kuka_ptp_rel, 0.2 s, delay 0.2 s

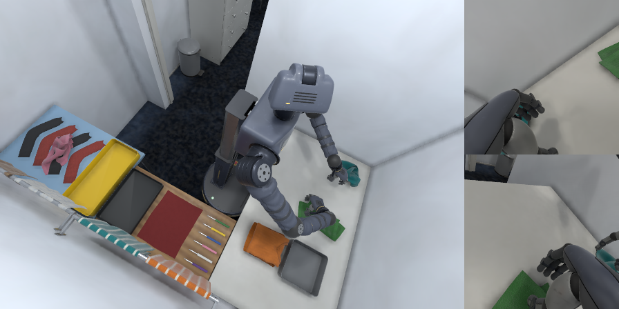R joints 53 11 -91 50 107 -56 -93, 476 -8 841, 1 -2 -100, -44 90 -2, 40, tips 15 19 124, 21 74 125, 4 74 126, -12 74 122, -28 77 109. L joints 23 34 -51 89 3 -57 62, 556 210 887, 8 1 -100, -99 -15 -8, 60, tips 15 -9 124, 21 -84 125, 4 -84 125, -12 -85 121, -27 -87 109. Torso joints 890. Base. Camera 48 -497 2085, -10 38 -92, 85 51 12

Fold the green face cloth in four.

R: PTP_REL {A1 -0.53, A2 -3.51, A3 -0.02, A4 -5.74, A5 -0.11, A6 -2.53, A7 -4.97}
R: GRIP(40.0)
L: GRIP(60.0)
